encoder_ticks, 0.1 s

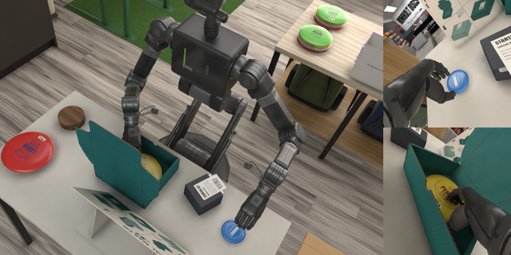R joints 17 17 -27 116 28 -73 -5, 432 -50 30, 13 11 -99, 73 66 17, 71, tips 15 3 124, 21 89 125, 4 89 126, -13 90 122, -28 92 108. L joints -3 49 22 105 57 -65 -7, 438 477 77, 14 -1 -99, -99 8 -14, 45, tips 15 -17 124, 21 -77 126, 4 -77 125, -12 -77 122, -28 -79 109. Torso joints 278. Base. Camera 1132 542 1378, -56 -28 -78, -55 83 10
2238,2240,1739,3372,2371,1223,1991,71,15,3,124,21,89,125,4,89,126,-13,90,122,-28,92,108,2013,2602,2293,3243,2693,1308,1967,45,15,-17,124,21,-77,126,4,-77,125,-12,-77,122,-28,-79,109,278,0,0,2048

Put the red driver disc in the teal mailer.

2234,2245,1741,3381,2373,1219,1992,71,15,4,124,21,90,125,4,89,126,-13,90,122,-28,92,109,2013,2602,2293,3243,2693,1308,1967,45,15,-17,124,21,-77,126,4,-77,125,-12,-77,122,-27,-80,109,278,0,0,2048
